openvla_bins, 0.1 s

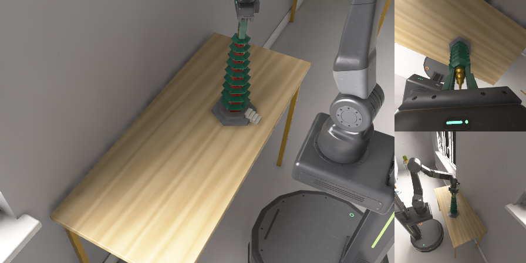R 142 -318 1360, 0 67 74, -4 -74 67, 23. Base. Camera 1852, 0 -67 -74

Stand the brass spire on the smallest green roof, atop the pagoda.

128 128 129 128 128 128 89 128 128 128
